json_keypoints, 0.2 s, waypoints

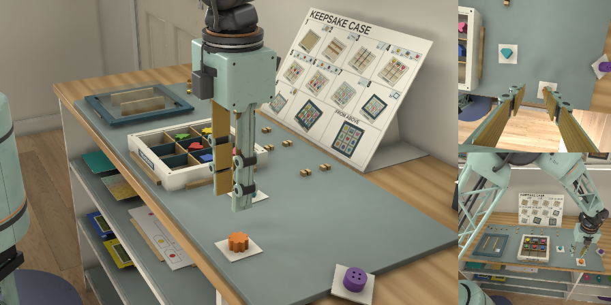R -125 -764 102, 1 1 -100, -63 -77 -2, 50. Base. Camera -879 -1059 546, 84 33 -43, 37 -93 0
{"arm": {"points": [-126.5, -765.2, 221.6, -102.6, -737.2, 102.2, -146.9, -791.2, 101.0]}, "base": [0.0, 0.0, 0.000]}

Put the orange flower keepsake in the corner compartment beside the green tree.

{"arm": {"points": [-155.2, -784.3, 215.6, -133.1, -757.9, 95.5, -177.5, -811.9, 95.7]}, "base": [0.1, 0.1, 0.000]}
